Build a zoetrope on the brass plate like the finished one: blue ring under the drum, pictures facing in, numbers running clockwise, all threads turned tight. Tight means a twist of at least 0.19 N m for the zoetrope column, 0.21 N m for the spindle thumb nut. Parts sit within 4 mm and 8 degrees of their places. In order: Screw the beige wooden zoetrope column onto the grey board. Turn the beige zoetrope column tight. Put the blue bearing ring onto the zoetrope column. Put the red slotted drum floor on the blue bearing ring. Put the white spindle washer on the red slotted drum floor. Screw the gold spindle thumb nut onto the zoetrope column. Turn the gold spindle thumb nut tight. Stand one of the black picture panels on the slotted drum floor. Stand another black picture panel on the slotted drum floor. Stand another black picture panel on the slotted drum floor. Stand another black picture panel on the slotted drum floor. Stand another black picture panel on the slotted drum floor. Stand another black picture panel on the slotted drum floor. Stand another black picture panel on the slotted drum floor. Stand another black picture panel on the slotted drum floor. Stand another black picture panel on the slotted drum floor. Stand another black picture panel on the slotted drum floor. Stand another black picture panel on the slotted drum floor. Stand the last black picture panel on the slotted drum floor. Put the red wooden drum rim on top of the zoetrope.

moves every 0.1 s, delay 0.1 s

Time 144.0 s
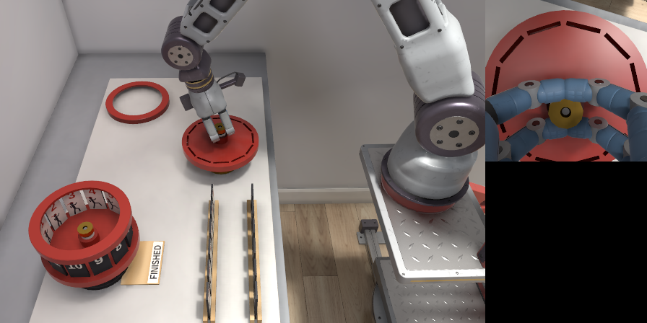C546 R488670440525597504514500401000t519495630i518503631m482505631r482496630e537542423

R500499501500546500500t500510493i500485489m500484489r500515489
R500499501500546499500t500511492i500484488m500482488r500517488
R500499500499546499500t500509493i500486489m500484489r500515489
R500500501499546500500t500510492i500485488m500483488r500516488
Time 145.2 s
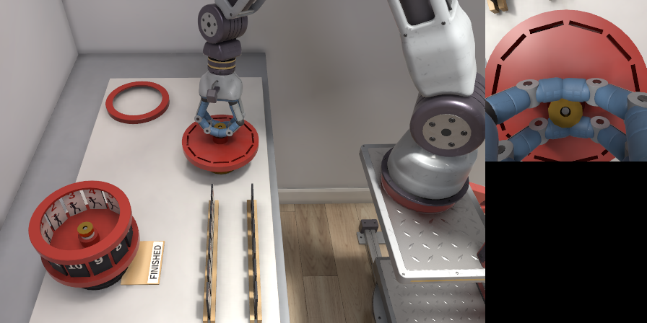C546 R487670439490597477406499533000t519494631i518502631m482507631r482498631e548536429

R501500500499547500500i500489490m500483490
R502500499499547500500t499512491i500486487m500480487r500513488
R503500498499546500500t500513491i500485487
R501500498499543501500t500514490i500484485m500477486r500515487
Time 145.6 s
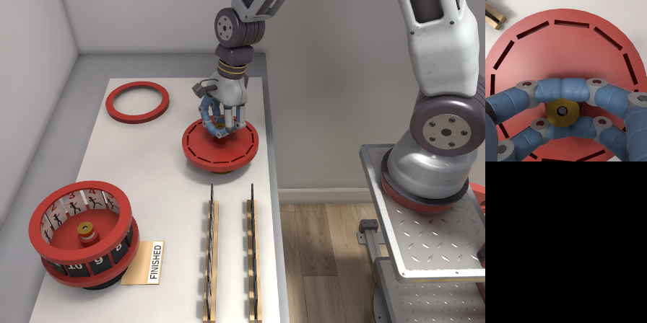C546 R487670440478597488448499585000t518493632i518502631m482509630r482500630e553534425

R501499499499539501500t500516488i500480482m500474483r500521483
R500499499499533501500r500520483
R500500499499530501500m500472482
R500500499499529501500t500518487i500482481
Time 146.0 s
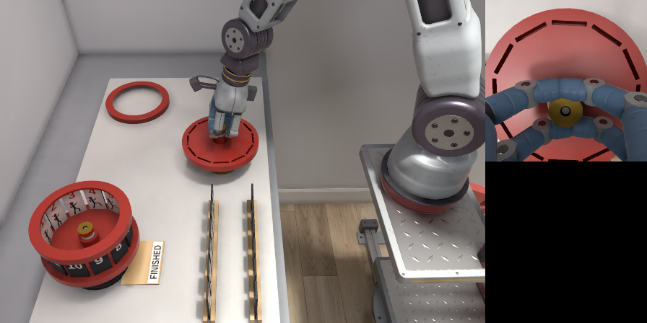C546 R487670440475597500497499600000t519492632i518500632m482510631r482501630e554532422

R500500498499528502500t500516489i500485484m500475485r500514486
R499500497499527503500t500512491i500488488m500480489r500510490
R499500497500527502500t500511492i500490489m500481490r500508491
R499500498500527501500i500489489m500480490r500509491
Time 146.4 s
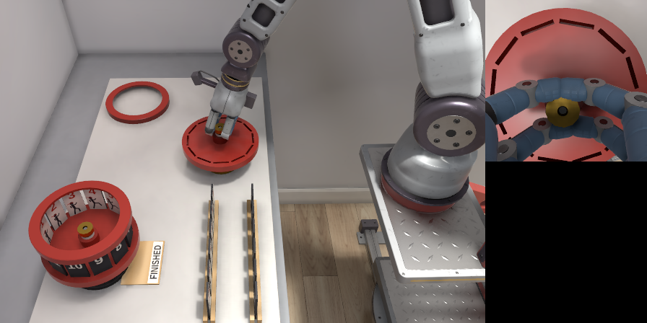C546 R488671441476597509535500594000t519493632i518500632m482510631r482501630e554532419

R499500499500529501500t500517487i500481481m500472482r500519483
R499500499500532501500
R499500499500533501500
R499500499501530501500t499515489i500485485m500475486r500512487
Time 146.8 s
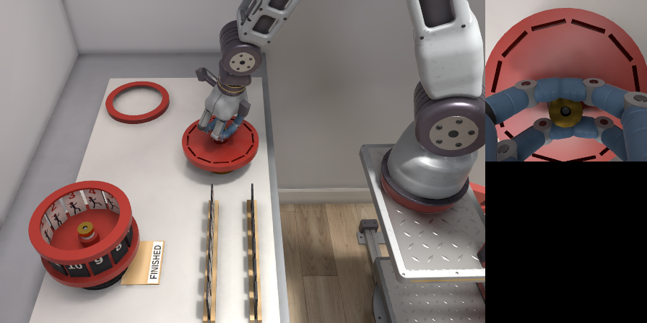C546 R488671441483597518571500571000t519492632i518500632m482510631r482502630e551533417

R498500499501524502500i500485484
R497500498501514502500t500511492i500489489m500480490r500509491
Rt500511492
hold
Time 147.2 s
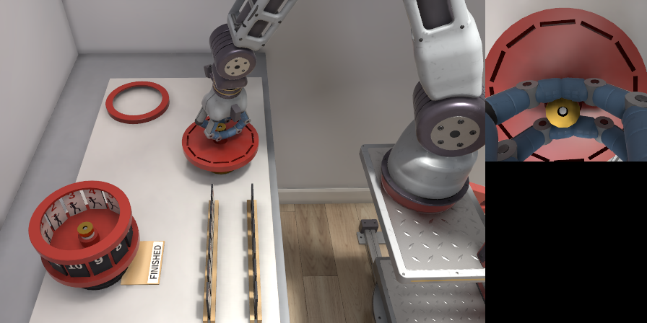C546 R488671441487597521587500549000t519493632i518501632m482510631r482501630e550534417

Rr500509491
R498499499m500480490r500509491
Rt500504495i500498493m500488494r500501495
Rt500492498i500512497m500503499r500486499
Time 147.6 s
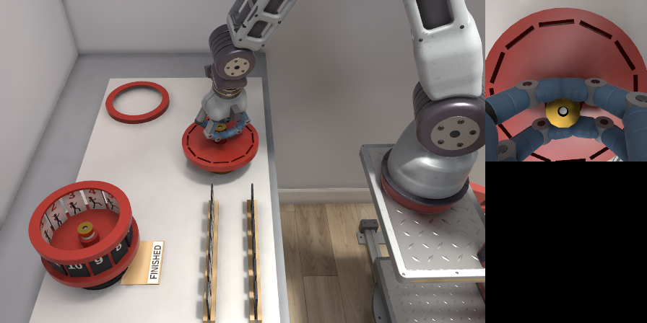C546 R488671441487597522587501549000t519493632i518501632m482510630r482500630e550534417

Rt500484501i500520499m500512501r500479501
Rt499484501i500521500m500513501r500476502
Rt500488501i500518500r500480502
Rt500496500i500508500r500492500
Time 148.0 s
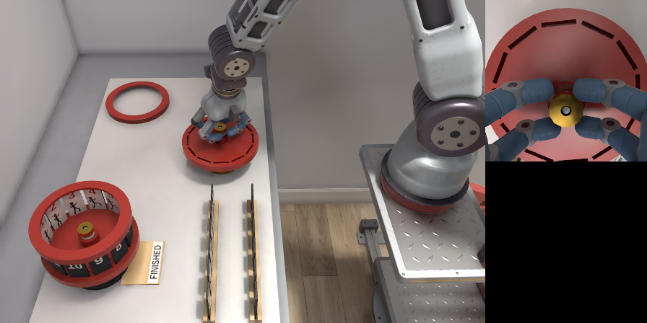C546 R487670440487597522587501549026t518478632i518520630m482520631r482480630e550533416

Rt500500499i500501500r500499500
Rt500502499
hold
R500498500
R500486499
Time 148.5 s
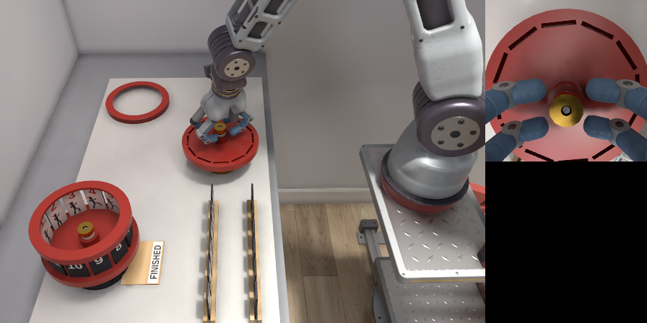C546 R487670440487597522587501549030t519477631i518523630m482523631r482476630e550533416

R500475496500496500500
R501471484499482499500
R501477472498468497500
R501489464497459497500
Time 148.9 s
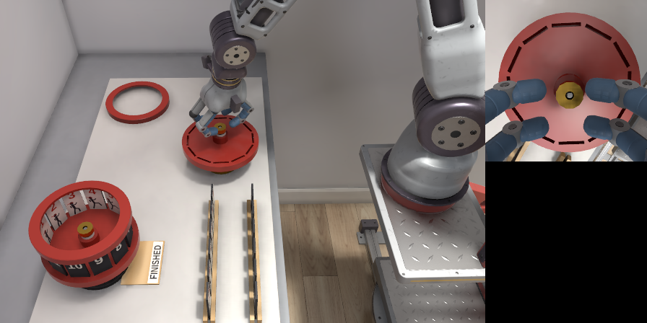C546 R488660435484597519577500563030t519477631i518523630m482523631r482477630e561529413

R501502460497454496500
R501507458498452495500
R500508457498451495500
R500508457499451495500
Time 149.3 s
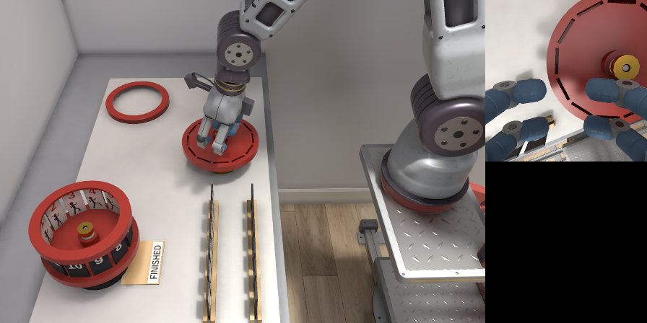C546 R488661417483598504520499598030t519477631i518523630m482523631r482477630e561529410

R500508457500451495500
R500508456501451495500
R500508456501450495500
R500508456502450496500
